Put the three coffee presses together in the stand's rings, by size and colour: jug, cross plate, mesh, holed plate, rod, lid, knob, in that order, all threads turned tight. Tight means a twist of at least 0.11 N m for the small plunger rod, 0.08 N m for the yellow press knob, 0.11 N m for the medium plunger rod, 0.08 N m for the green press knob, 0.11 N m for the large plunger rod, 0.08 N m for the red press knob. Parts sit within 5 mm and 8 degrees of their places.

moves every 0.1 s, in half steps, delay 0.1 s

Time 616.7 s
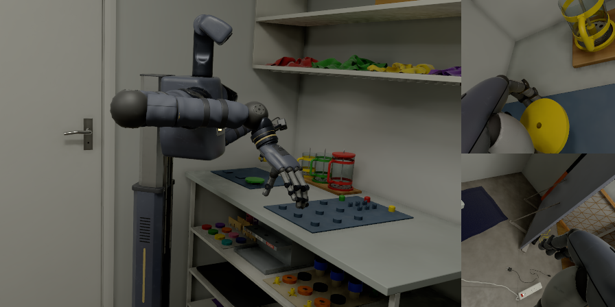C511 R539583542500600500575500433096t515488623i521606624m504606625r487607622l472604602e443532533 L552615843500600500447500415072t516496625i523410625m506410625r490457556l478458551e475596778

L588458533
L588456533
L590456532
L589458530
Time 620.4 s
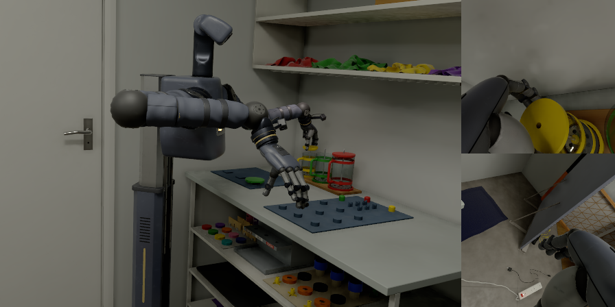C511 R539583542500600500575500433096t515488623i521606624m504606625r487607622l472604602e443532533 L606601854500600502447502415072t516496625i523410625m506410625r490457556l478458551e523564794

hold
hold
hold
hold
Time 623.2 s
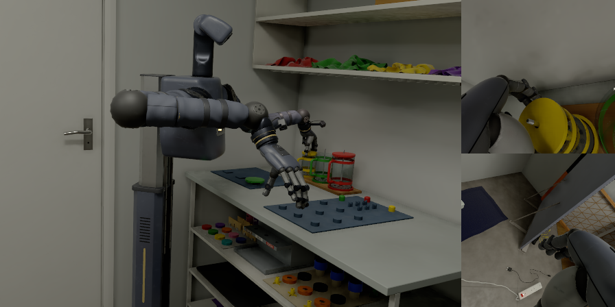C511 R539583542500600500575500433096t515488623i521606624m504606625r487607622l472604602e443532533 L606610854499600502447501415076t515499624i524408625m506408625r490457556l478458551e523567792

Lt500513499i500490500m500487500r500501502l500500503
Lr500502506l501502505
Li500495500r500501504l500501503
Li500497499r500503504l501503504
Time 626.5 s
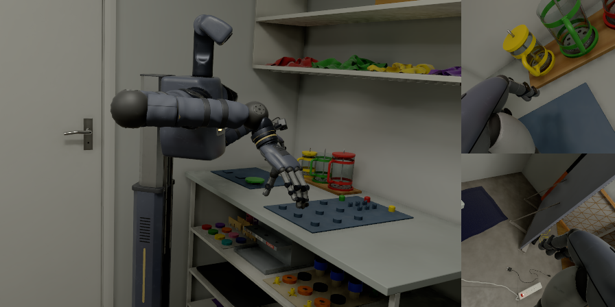C511 R539583542500600500575500433096t515488623i521606624m504606625r487607622l472604602e443532533 L557613820500600502421501439096t515512623i524396625m506394625r490460566l479461559e474597776

L414552440498520500500e405508428
L424546448498516500500
L441536461498512500500
L461526472498510500500
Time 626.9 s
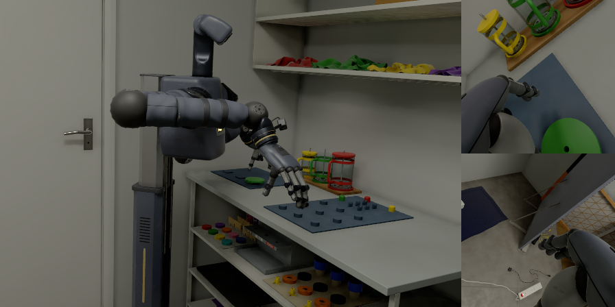C511 R539583542500600500575500433096t515488623i521606624m504606625r487607622l472604602e443531533 L539623807500600500413501450096t515512623i524396625m506394625r490460566l479461559e454600759

L480514484
L493506496
hold
hold
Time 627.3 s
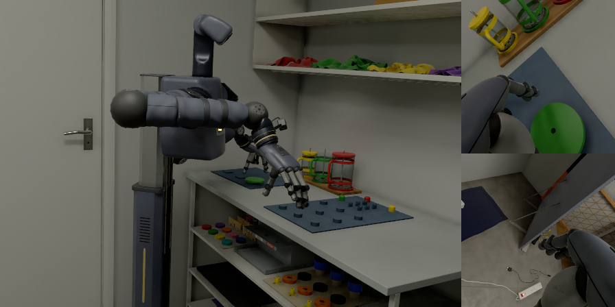C511 R539583542500600500575500433096t515488623i521606624m504606625r487607622l472604602e443531533 L535626804500600500412500453096t515512623i524396625m506394625r490460566l479461559e448599754

L500502500
L500516500
L500530500
L500534500
L500532500
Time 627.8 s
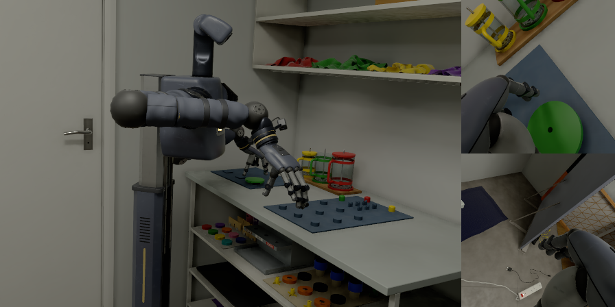C511 R539583542500600500575500433096t515488623i521606624m504606625r487607622l472604602e443531533 L535629804500600500412500453096t515512623i524396625m506394625r490460566l479461559e448600752

L500528500
L500522500
L500512500
L500504500
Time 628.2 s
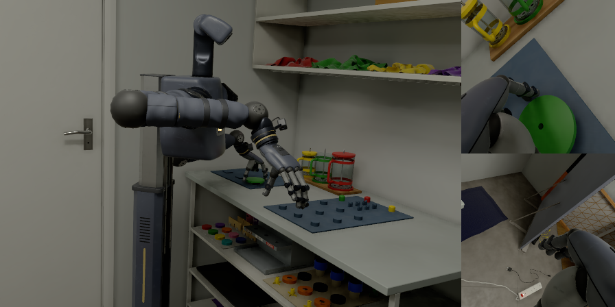C511 R539583542500600500575500433096t515488623i521606624m504606625r487607622l472604602e443531533 L535635804500600500412500453096t515512623i524396625m506394625r490460566l479461559e449601750

hold
hold
Lt500491501i500506500m500507500
Li500509500m500512500
L500500500t499492501i500504500
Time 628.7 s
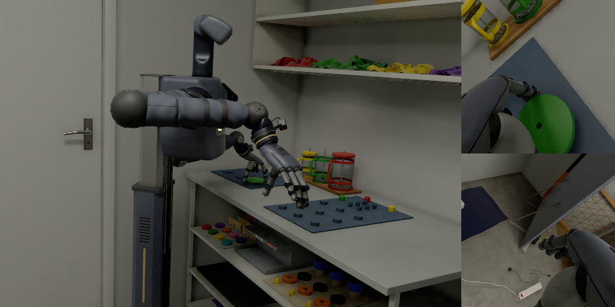C511 R539583542500600500575500433096t515488623i521606624m504606625r487607622l472604602e443531533 L535636804500600500412500453094t516507624i524400626m506398625r490460566l479461559e449602750

Lt499499500i500499500m500505500
Lt500493501i500502500m500500501
Lt501487502i500506501m500503500r500499498l500500498
Lt501483502i500508501m500506500r500500497l501500497
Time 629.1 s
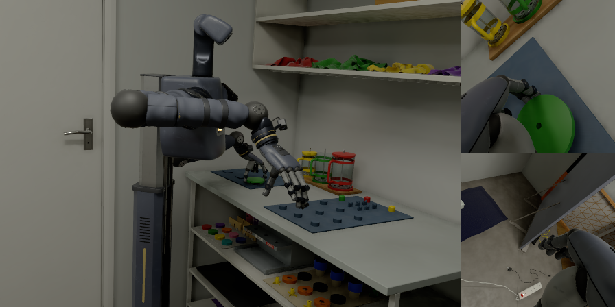C511 R539583542500600500575500433096t515488623i521606624m504606625r487607622l472604602e443531533 L535636804500600500412500453088t515505624i524402625m506402626r490460566l479461559e449602750

Lm500508500
Li499509501r500500497l501499497
Lr500500497
Ll500500498
Li499508501r500500497l500500498
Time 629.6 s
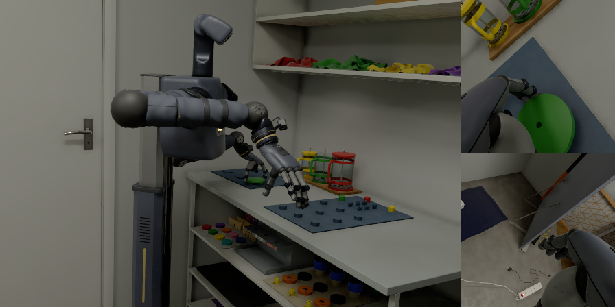C511 R539583542500600500575500433096t515488623i521606624m504606625r487607622l472604602e443531533 L535636804500600500412500453086t515503624i524403625m506402625r490460562l479460555e449602750

hold
L502492500r500499497l500499498
L507472503
L521456509500496500500
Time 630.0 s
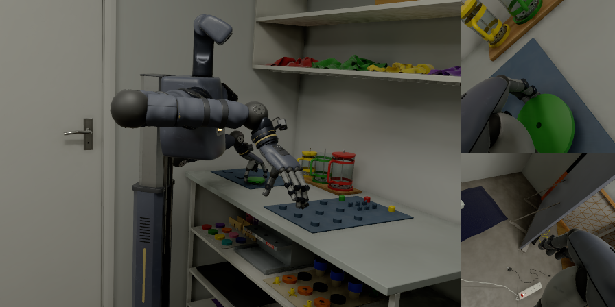C511 R539583542500600500575500433096t515488623i521606624m504606625r487607622l472604602e443531533 L535635804500600500412500453086t516503624i524403625m506402625r490459558l479460553e449602750

L548452519500490500500r499499498l500499499
L572452528500486500500
L584452533500484502500
L586452535500484500500
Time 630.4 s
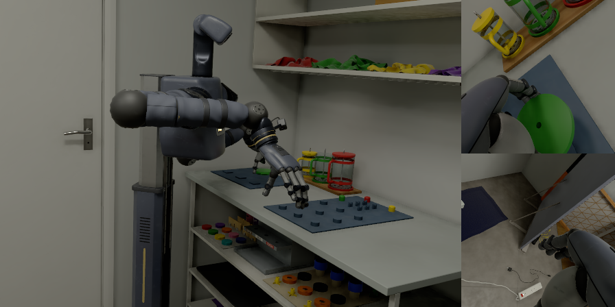C511 R539583542500600500575500433096t515488623i521606624m504606625r487607622l472604602e443531533 L547624809500600500416500446086t516503624i524403625m506402625r490459557l478459552e458602760

L586452533500484500500r500498499l500499499
L584452532500484500500
L584450533502484500500
L586450533502484500500
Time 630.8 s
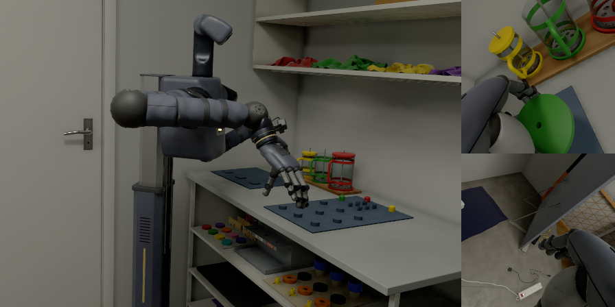C511 R539583542500600500575500433096t515488623i521606624m504606625r487607622l472604602e443531533 L565614817500600499423499436086t516503624i524403625m506402625r490457556l478458551e477600774

L586452533500484500500
L586452531500484500500
L584452532502484500500
L584452532501484498500
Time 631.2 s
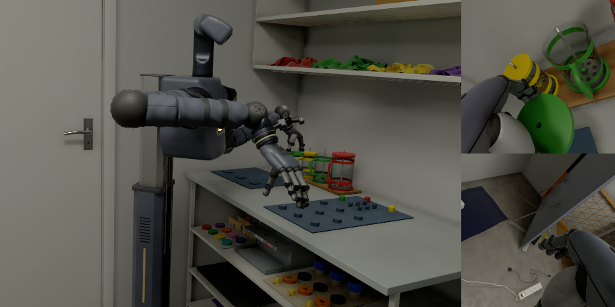C511 R539583542500600500575500433096t515488623i521606624m504606625r487607622l472604602e443531533 L584603824499600500431499427086t516503624i524403625m506402625r490457556l478458551e497591784

L586452533500484498500
L586454531500484498500
L581460530502484500500
L570470527502486500500
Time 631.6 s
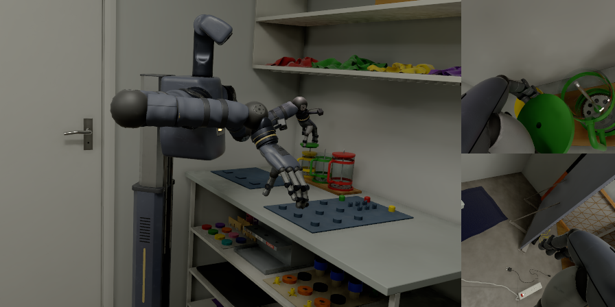C511 R539583542500600500575500433096t515488623i521606624m504606625r487607622l472604602e443531533 L603593832499600499441499419086t516503624i524403625m506402625r490457556l478458551e515577790

L555480522501490498500
L538492514500494498500
L519500504500498498500
hold
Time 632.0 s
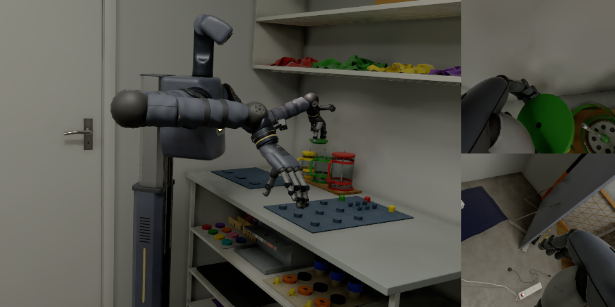C511 R539583542500600500575500433096t515488623i521606624m504606625r487607622l472604602e443531533 L613589837499600500447499415086t516503624i524403625m506402625r490457556l478458551e528568790

hold
hold
L512500481502500500500
L525500465
